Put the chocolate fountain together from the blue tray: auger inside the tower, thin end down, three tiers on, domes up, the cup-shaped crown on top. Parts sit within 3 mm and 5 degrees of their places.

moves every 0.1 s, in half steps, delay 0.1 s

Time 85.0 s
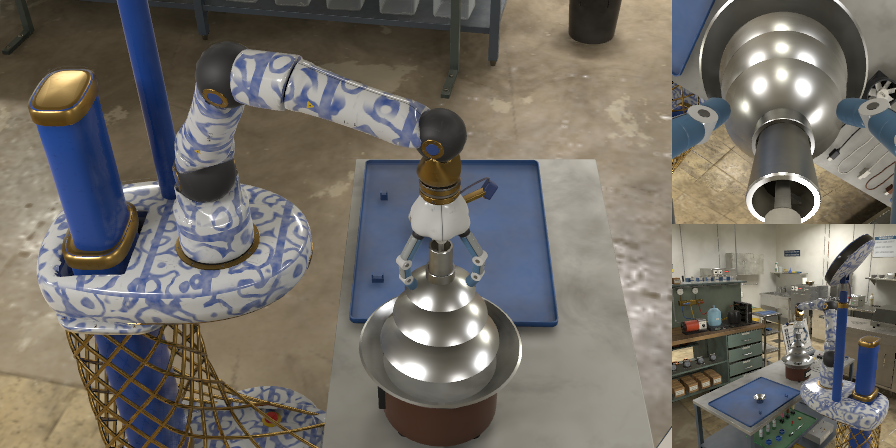C540 R527754522501600501501501400089t500447647i545526647m455526646e451682552

hold
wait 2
R500480500
R500456500e496498502
R498428501e497498504
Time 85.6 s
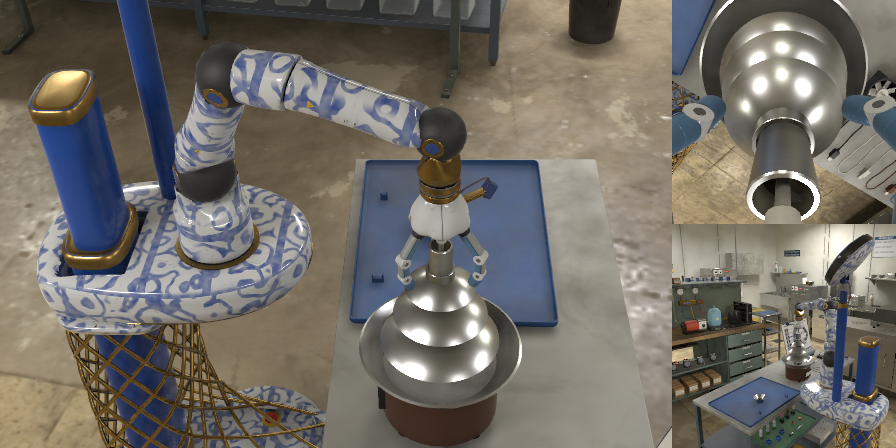C540 R527753522501600501501501400094t500445647i548527647m453528646e451682552

R499412503
R501412518
R502426538500498500500
R502480563501496502500
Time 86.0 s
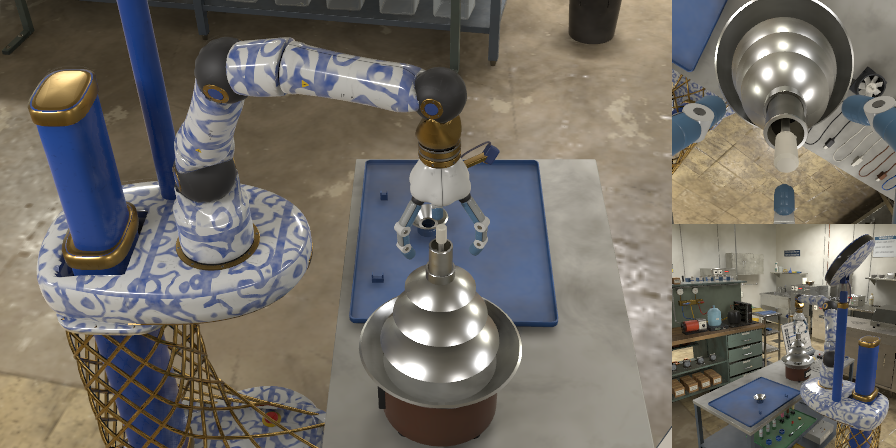C540 R527736524502600501501501400094t500445647i548527647m453528646e451681554

R503534580501494502500
R503560589500494500500
R505564593500494500500e486482533
R503564589500494500500e493488524
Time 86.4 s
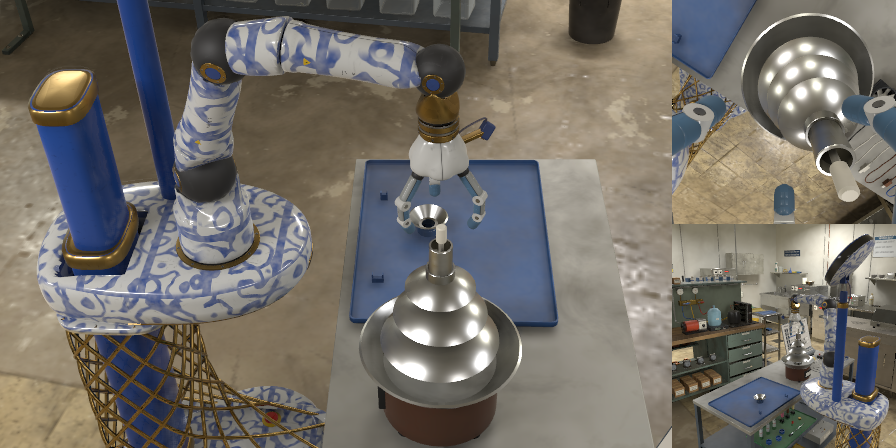C540 R528741542501600500505500400094t500445647i548527647m453528646e448676564

R503566589500494500500
R503564589500494500500
R502564592502494499500
R504566591502494499500
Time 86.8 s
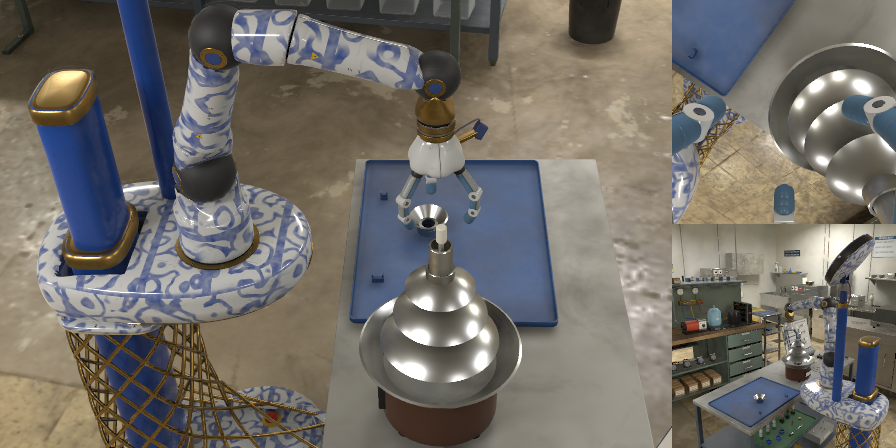C540 R528753558501600499509499400094t500445647i548527647m452528646e448675568

R503566589502494499500
R503564589502494499500e525508500
R503564589500494500500
R503564589500494500500
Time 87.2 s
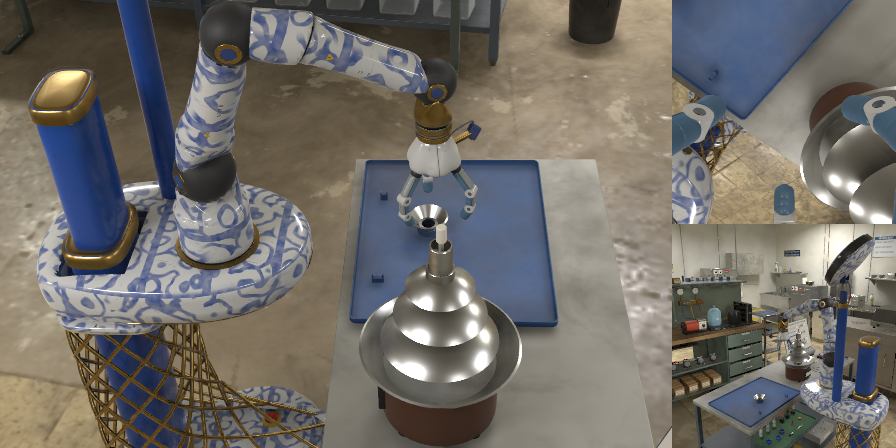C540 R529767577501600500513500401094t500445647i548527647m452528646e452675570

R504564591502494499500
R501566590502494499500
R503564589502494499500
R503564589500494500500e561528512
